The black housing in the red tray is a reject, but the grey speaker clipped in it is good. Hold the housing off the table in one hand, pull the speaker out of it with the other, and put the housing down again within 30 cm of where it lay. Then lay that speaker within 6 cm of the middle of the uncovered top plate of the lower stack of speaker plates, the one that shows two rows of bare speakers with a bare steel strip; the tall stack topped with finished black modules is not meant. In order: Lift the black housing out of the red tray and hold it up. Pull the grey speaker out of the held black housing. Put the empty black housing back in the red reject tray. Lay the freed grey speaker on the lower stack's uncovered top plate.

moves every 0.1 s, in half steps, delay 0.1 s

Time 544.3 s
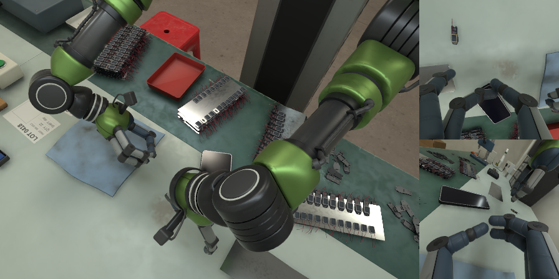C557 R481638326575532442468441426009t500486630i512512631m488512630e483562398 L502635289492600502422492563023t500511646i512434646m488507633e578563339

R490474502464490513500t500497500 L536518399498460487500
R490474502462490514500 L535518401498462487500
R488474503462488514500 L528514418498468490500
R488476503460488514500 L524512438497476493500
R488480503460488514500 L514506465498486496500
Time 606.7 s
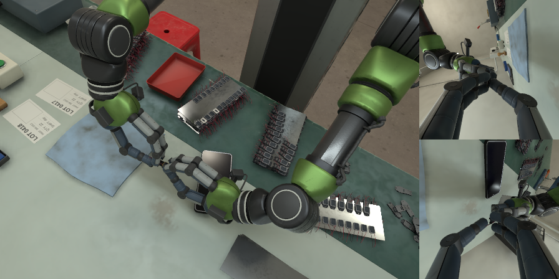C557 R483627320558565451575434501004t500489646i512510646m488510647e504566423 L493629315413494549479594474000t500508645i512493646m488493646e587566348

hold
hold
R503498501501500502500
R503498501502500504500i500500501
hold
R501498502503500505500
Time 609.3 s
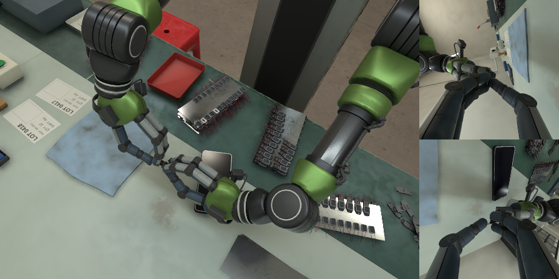C557 R483627321547577457584446497005t500488645i512510646m488510647e504566424 L493629315413494549479594474000t500509645i512493646m488493647e587566348

R504498503503500505500 Lt500495498i500502499m500505498
Ri500500501
R503498501503502505500
hold
R501498502500502504500t500501500i500499500
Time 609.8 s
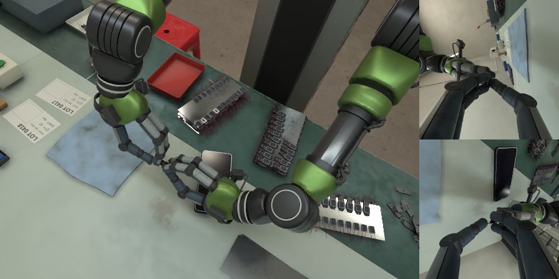C557 R483627321545579459586449496004t500489645i512510647m488510647e504566424 L493629315413494549479594474000t500509645i512493646m488493647e587566348

R501500502500500504500
R501500502500500504500i500499499
R501498502502502504500
R503498501502502504500
R503498501502502504500
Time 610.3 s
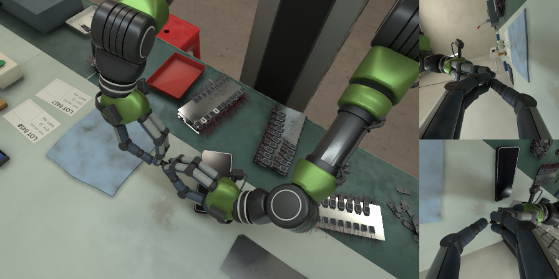C557 R483627321542581459587452495004t500489646i512510647m488510647e504566424 L493629315413494549479594474000t500509645i512493646m488493647e587566348

R501500502500502504500m500501500
R501500502500502504500
hold
R501498502502500504500
R501498502502500504500
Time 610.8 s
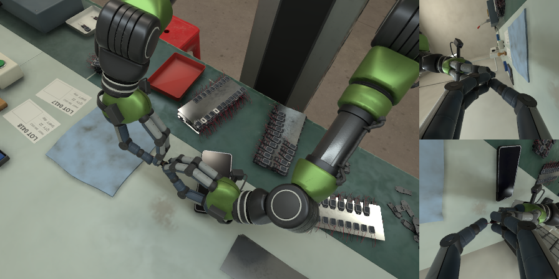C557 R483627321540582458588454494005t500489646i512511647m488510646e504566425 L493629315413494549479594474000t500509645i512493646m488493647e587566348

R503498501503502505500i500498499
hold
R503500501500502504500t500502499
R501500502500502504500
hold
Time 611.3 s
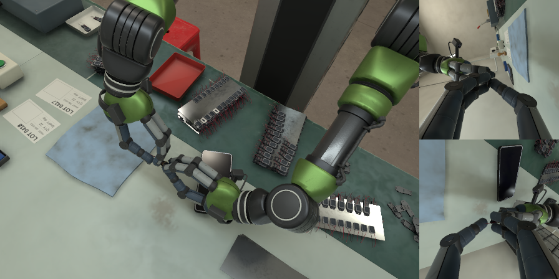C557 R483627321537583459590456492004t500489645i512510646m488510646e504566425 L493629315413494549479594474000t500509645i512493646m488493647e587566348

R501498502502500504500
R501498502502500504500t500501500
R500498500502502504500
R500500500500502504500m500500501
Ri500497500
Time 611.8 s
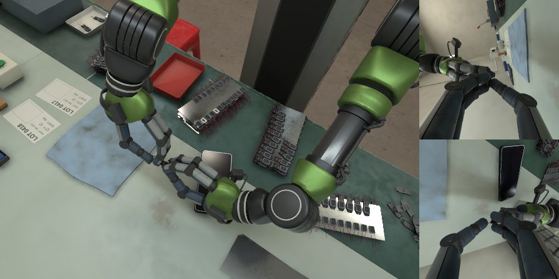C557 R483627321535584459591459491005t500489646i512511647m488511647e504566425 L493629315413494549479594474000t500509645i512493646m488493647e587566348

Rm500499500
R501498502501500502500i500497499
hold
Rt500502499
R501500502i500497499
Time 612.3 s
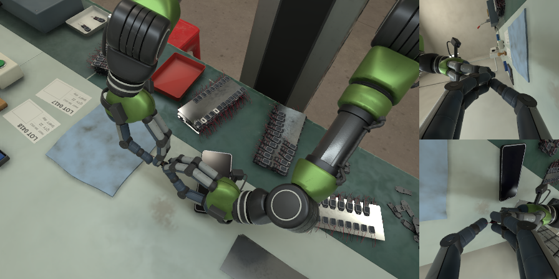C557 R483627321534585459591460491004t500489646i512510647m488510647e504566425 L493629315413494549479594474000t500509645i512493646m488494647e587566348

hold
hold
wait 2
R501500502
hold
hold
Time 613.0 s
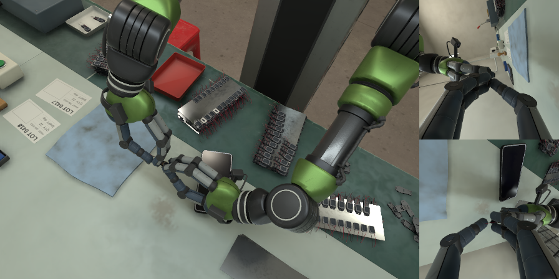C557 R483627321533585459591460491004t500489646i512510647m488510647e503566425 L493629315413494549479594474000t500509645i512493646m488494647e587566348

R501500502
R501500502501500502500
R501500502500502504500m500499499 Li500501500
hold
R501500502500502504500
R503498501502502504500
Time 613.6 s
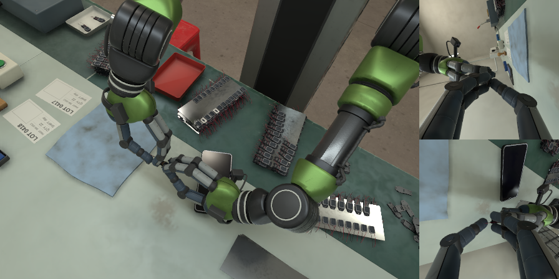C557 R483627321532586459592461490004t500489646i512510647m488510646e503566425 L493629315413494549479594474000t500509645i512493646m488493647e587566348

R503498501502502504500i500496498
R501498502502502504500
R501500502500502504500
R501500502500500504500m500500501
R501500502501500506500
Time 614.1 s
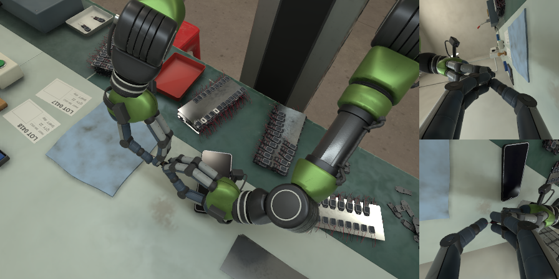C557 R483627321529587459592464489004t500489646i512510646m488510646e503566425 L493629315413494549479594474000t500509645i512493646m488494647e587566348

hold
R501500502502502504500
Ri500496499
hold
hold
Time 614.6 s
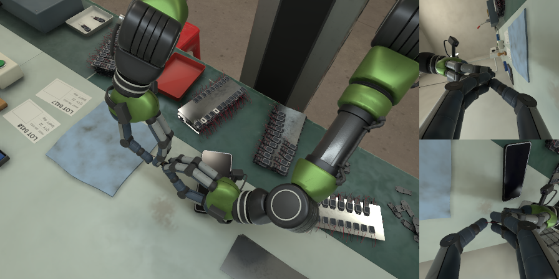C557 R483627321527588460593466488004t500489646i512510647m488510647e503566425 L493629315413494549479594474000t500509645i512493646m488494647e587566348

hold
R498496505
R494492510m500501500
R485490516
R479490521t500502499 Lt500493497i500502499m500506497
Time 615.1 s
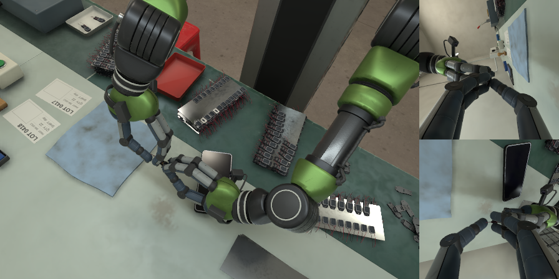C557 R482626322527588460593466488004t500489645i512510647m488511647e503566426 L493629315413494549479594474000t500509645i512493646m488493647e587566348

R475492523
R477492522i500499500m500499500
R483494515t500499501i500502501 Lt500495498i500504499m500505498
Ri500503501
hold
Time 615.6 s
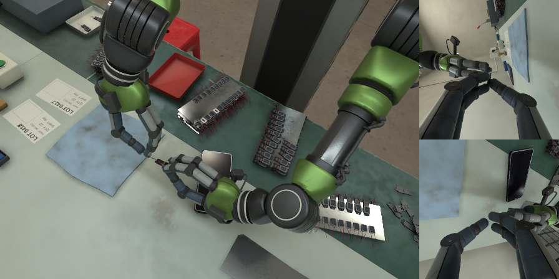C557 R478625325527588460593466488003t500489645i512508646m488510647e505566428 L493629315413494549479594474000t500508645i512492647m488494646e587566348

hold
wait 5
R499496503497510493500 L501500502506500499500
R496494506496518486500 L501500502514498498500
R493492508495526480500 L501500502522496494500
R494492510494530478500 L501500502523496493500
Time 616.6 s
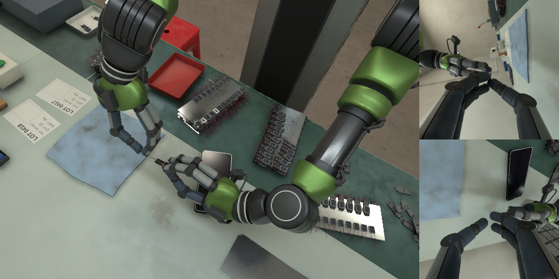C557 R477625326528586457591462483004t500489646i512510647m488510647e505566428 L493629315413493549480595478000t500508645i512493647m488494646e587566348

R494494510494532478500 L502502504525496492500
R494494510495532480500 L500502504525498492500
R494494510495532480500 L500502504525496492500
R494494510497532479500 L500500504525498492500
R495494509497532479500 L502500504525496492500
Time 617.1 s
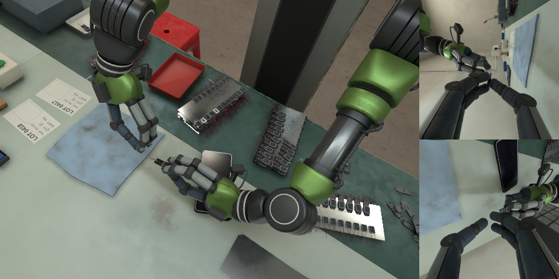C557 R476623327530580448579449466004t500489646i512510647m488510647e506565430 L493630316411489545485599494000t500508645i512493647m488494646e585565346

R494494507497532479500 L502500504525496492500
R494494507497532479500 L502502504525496492500
R494496507497532479500 L502502504524498491500
R496496506499532479500 L501500502524498491500i500505498
R497496508500532480500 L501500502524498491500
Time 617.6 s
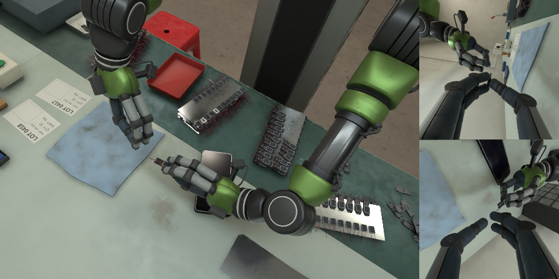C557 R474622328529575440562438452004t500489646i512510647m488510647e508565430 L493630316410486541490599511000t500508645i512493647m488494646e584565345

R496496506501532479500 L500500504524498491500
R497496508501532479500 L500500504524498491500
R498498505501532479500 L500500504523498489500
R498498505502532481500 L502500504523498489500
R500500504502532481500 L502500504523498489500
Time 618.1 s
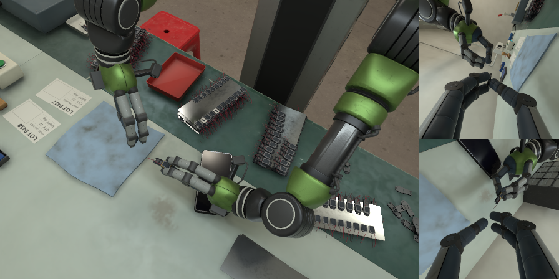C557 R474622329525571435541431440004t500489646i512510647m488510647e508565430 L492630316408486537496596528000t500508645i512493647m488494646e583565343

R500500504502532481500 L502500504523496489500
R500500504502532481500 L502500504523498487500
R502500504504532480500 L502500504523498487500
R502500504505532482500 L502500504523498487500
R502500504505532482500 L501500502523498487500
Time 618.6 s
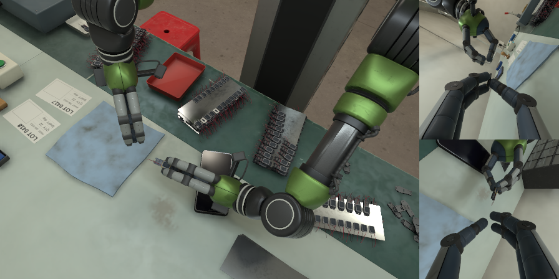C557 R473622329519570431517428432004t500489646i512510647m488510647e509565430 L493631317406488533504590543000t500508645i512493647m488494646e583565343

R502502504505532482500 L501500502523498487500
R504502503507530481500 L499500503523498487500
R504504503507530481500 L500500504523498487500
R504504500507530481500 L500500504522498485500
R504504500507530481500 L502500504522498485500
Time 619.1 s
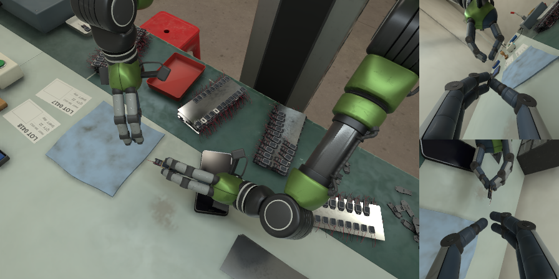C557 R473623329513571431494431428004t500489646i512510647m488510647e508565430 L492631317405492530511582556000t500508645i512493647m488494646e583565343

R504504500507530481500 L502500504522500485500
R504504500508530480500 L502500504522500485500
R504506500509530482500 L501500502524500484500
R505506497509530482500 L501500502524498484500
R505506497509528482500 L499498503521498483500
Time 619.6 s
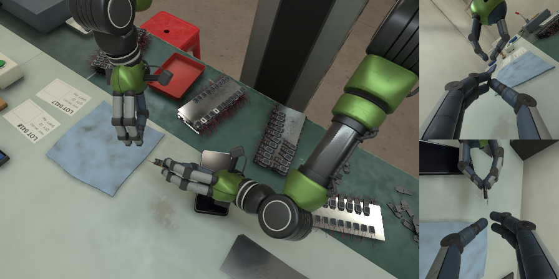C557 R474624329508573432470437428004t500489646i512510647m488510647e508565429 L492631317404497528518571568000t500508645i512493647m488494646e582564342

R508506498511528481500 L500498504521500483500
R506506499511528481500 L500498504521500483500
R508508498511528481500 L502500504521500483500
R507508497512528483500 L502500504521500483500
R507508497512526483500 L502500504521500483500i500506497m500504498
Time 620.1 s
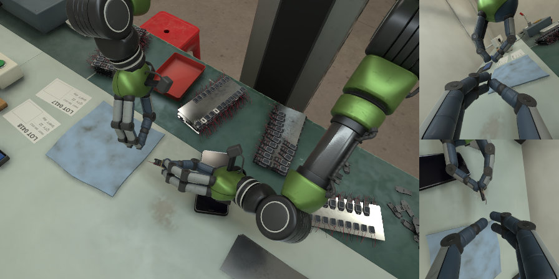C557 R475625329504578437449447432004t500489646i512510647m488510647e506566426 L492632318404504528525558578000t500508645i512493647m488494646e582564341

R507508497514526482500 L501500502520500482500
R508510498514526482500 L501500502520500482500
R508510498514526482500 L499498503520500482500
R509508496514526482500 L499498503520502482500
R507508497514524482500 L499498503518502482500
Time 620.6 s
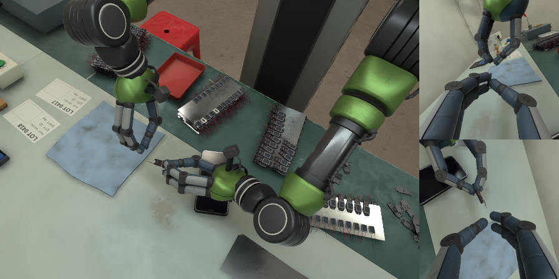C557 R476628328503583444432460438004t500489646i512510647m488510647e504566423 L492632318405512529531543585000t500508645i512493646m488493646e581564340

hold
R504504498506510493500 L501500502507500492500m500505498
hold
R503500501
hold
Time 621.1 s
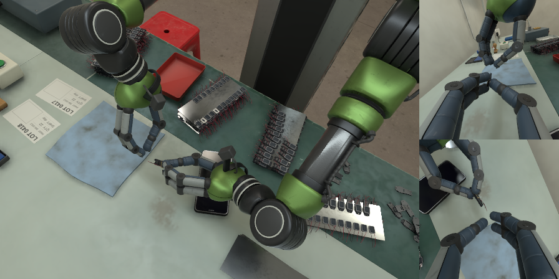C557 R477629327503586448424469443004t500489646i512510647m488510647e503566422 L492632318406517530534534588000t500508645i512493646m488493646e580564340

Lt500494498m500506498
Li500506497
hold
hold
R504502498499498503500 Lt500493497
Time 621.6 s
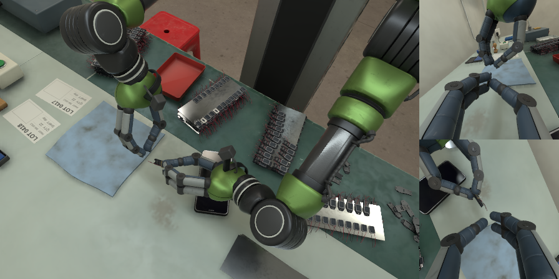C557 R477629328503586448424469443004t500489646i512510647m488510647e503566422 L492632318406517530534534588000t500508645i512494646m488494647e580564340

R506504495498496505500
R510508493496494511500 Lm500506497
R512508492495494513500
R514510491495494513500
R513510490495494513500
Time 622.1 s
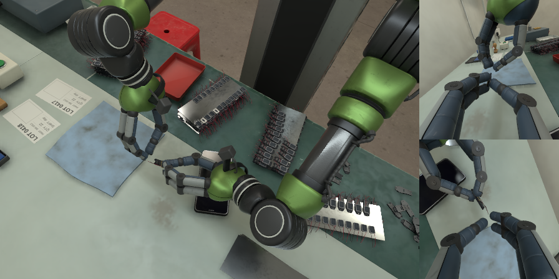C557 R479630326500585447428463442004t500489646i512510647m488510647e504566423 L492632318406517530534534588000t500508645i512494646m488494646e580564340

R510512489
R510514489497496508500
R507516488
R506514488
R503510492
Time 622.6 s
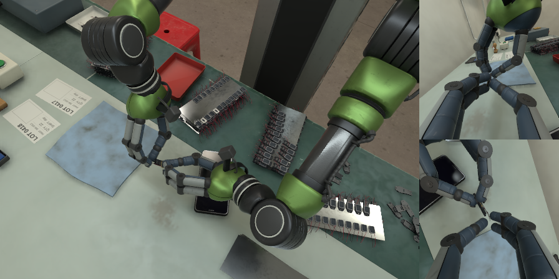C557 R480633323497583445431458441004t500489646i512510647m488510647e503566422 L492632318406517530534534588000t500508645i512494646m488494646e580564340

hold
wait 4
R502498499
hold
hold
hold
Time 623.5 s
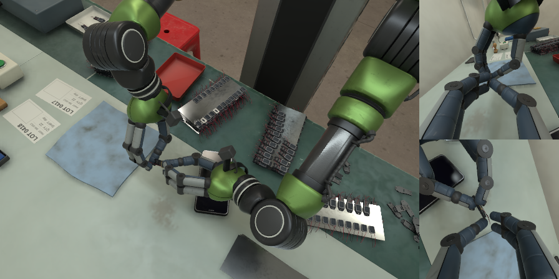C557 R480634322497583445431458441004t500489646i512510647m488510647e503566422 L492632318406517530534534588000t500508645i512494646m488494646e580564340

Rt500505500i500496500m500495500
Rt500506500i500495500
Ri500495500m500495500
Rt500504498i500496499m500496499
Rt500509495i500493496m500493496
Rt500512493i500491495m500491495
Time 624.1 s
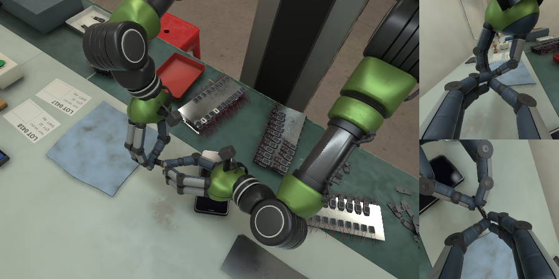C557 R480634322497583445431458441000t500496645i512505646m488504646e503566422 L492632318406517530534534588000t500508645i512494646m488494646e580564340

Rt500506497i500495498m500495498
Rt500505498
Rt500505498m500495498
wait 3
R499498503
hold
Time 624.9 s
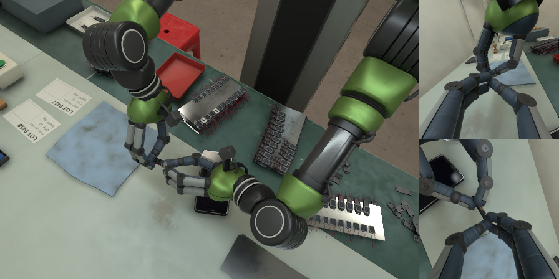C557 R480634322497583445431458441000t500497644i512504646m488504646e503566422 L492632318406516530534534588000t500508645i512494646m488494646e580564340

R497500504
R497500504t500504498i500497498m500496498
hold
hold
Ri500497499
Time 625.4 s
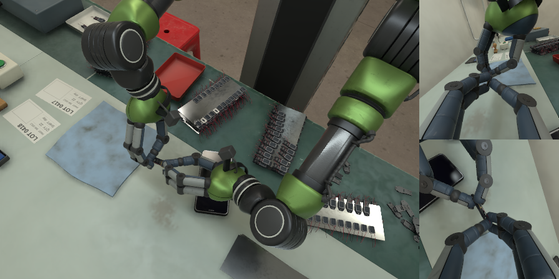C557 R480634323497583445431458441000t500497644i512503645m488504646e503566421 L492632318406516530534534588000t500508645i512494646m488494646e580564340

hold
hold
Rt500501500i500499500m500499500
Rt500498501i500502501m500501501
Rt500489501i500510501m500510501
Rt500487501i500512501m500511500
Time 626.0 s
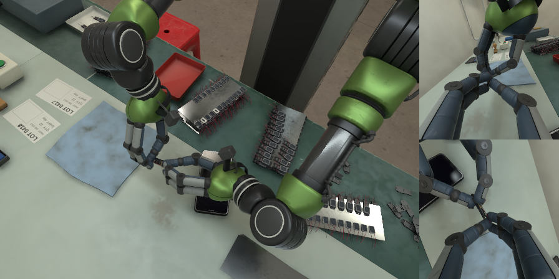C557 R480634323497583445431458441000t500495645i512505646m488505647e503566421 L492632318406517530534534588000t500508645i512494646m488494646e580564340

Ri500509500
Ri500505500m500505500
hold
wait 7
R498492505
R496488511
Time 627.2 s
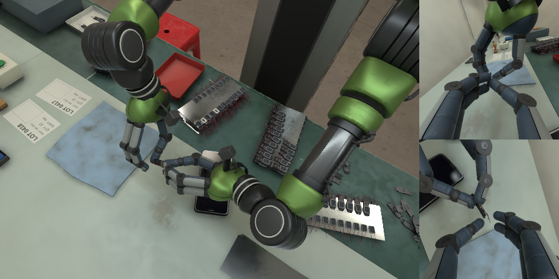C557 R480634323497583445431458441016t500483646i512516647m488516647e503566422 L492632318406517530534534588000t500508645i512494646m488494646e580564340

R494482516
R493482519
R496486515
R498492510
hold
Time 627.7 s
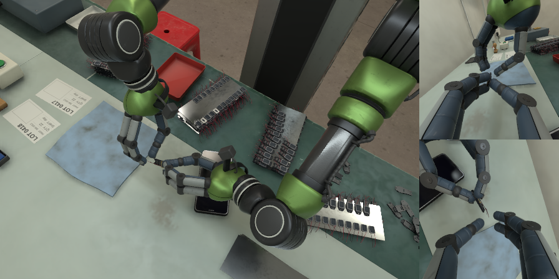C557 R478631325497583445431458441016t500483646i512516647m488516647e504566424 L492632318406517530534534588000t500508645i512494646m488494646e580564340

R501498502
hold
Lt500492496i500505498
Rm500501500
Rt500492503i500508503m500509503
Rt500473505i500527505m500527505
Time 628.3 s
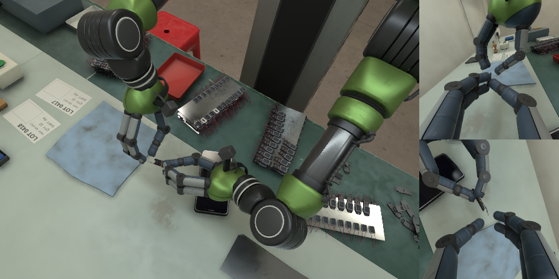C557 R478631326497583445431458441016t500483646i512516647m488516647e504566424 L492632318406517530534534588000t500508644i512493646m488494646e580564340

Rt500457503i500541503m500540503
Rt500456498i500548497m500547497
Rt500468495m500534495
Rt500482495
hold
